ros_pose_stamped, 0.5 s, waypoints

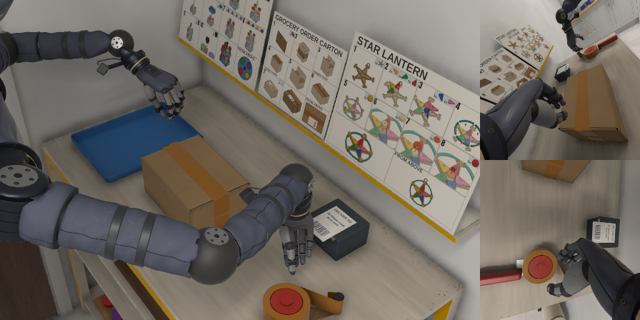R 583 -293 957, -22 -53 -82, 43 70 -57, 53, tips 15 6 124, 21 73 125, 4 75 125, -12 75 122, -27 78 109. L 522 239 1059, 13 -23 -97, -48 84 -26, 10, tips 15 -34 124, 21 -59 126, 4 -60 125, -12 -60 122, -27 -62 109. Base. Camera 29 -1054 1993, 38 68 -62, 88 -48 0
right_pose: {position: {x: 0.5826, y: -0.2935, z: 0.9568}, orientation: {x: -0.243, y: -0.922, z: 0.298, w: 0.039}}
right_gripper: {position: 0.0527}
right_thumb: {thumb_x: 0.0151, thumb_y: 0.0065, thumb_z: 0.1245}
right_index: {index_x: 0.0209, index_y: 0.0735, index_z: 0.1254}
right_middle: {middle_x: 0.0038, middle_y: 0.0749, middle_z: 0.1251}
right_ring: {ring_x: -0.0121, ring_y: 0.0751, ring_z: 0.1215}
right_little: {little_x: -0.0274, little_y: 0.0776, little_z: 0.1091}
left_pose: {position: {x: 0.5223, y: 0.2394, z: 1.0586}, orientation: {x: -0.252, y: 0.959, z: -0.128, w: 0.032}}
left_gripper: {position: 0.0102}
left_thumb: {thumb_x: 0.0146, thumb_y: -0.0343, thumb_z: 0.1242}
left_index: {index_x: 0.0208, index_y: -0.0594, index_z: 0.1256}
left_middle: {middle_x: 0.0041, middle_y: -0.0595, middle_z: 0.1251}
left_ring: {ring_x: -0.0124, ring_y: -0.0602, ring_z: 0.1215}
left_little: {little_x: -0.0273, little_y: -0.0624, little_z: 0.1091}
base: {forward: 0.0000, left: 0.0000, turn_left: 0.000}

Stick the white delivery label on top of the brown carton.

right_pose: {position: {x: 0.6107, y: -0.2633, z: 0.9766}, orientation: {x: -0.513, y: -0.776, z: 0.342, w: -0.131}}
right_gripper: {position: 0.0278}
right_thumb: {thumb_x: 0.0160, thumb_y: 0.0311, thumb_z: 0.1216}
right_index: {index_x: 0.0209, index_y: 0.0622, index_z: 0.1234}
right_middle: {middle_x: 0.0039, middle_y: 0.0659, middle_z: 0.1241}
right_ring: {ring_x: -0.0121, ring_y: 0.0701, ring_z: 0.1215}
right_little: {little_x: -0.0273, little_y: 0.0728, little_z: 0.1094}
left_pose: {position: {x: 0.5220, y: 0.2389, z: 1.0588}, orientation: {x: -0.252, y: 0.959, z: -0.128, w: 0.032}}
left_gripper: {position: 0.0105}
left_thumb: {thumb_x: 0.0146, thumb_y: -0.0338, thumb_z: 0.1242}
left_index: {index_x: 0.0207, index_y: -0.0595, index_z: 0.1255}
left_middle: {middle_x: 0.0041, middle_y: -0.0597, middle_z: 0.1252}
left_ring: {ring_x: -0.0124, ring_y: -0.0609, ring_z: 0.1215}
left_little: {little_x: -0.0275, little_y: -0.0624, little_z: 0.1091}
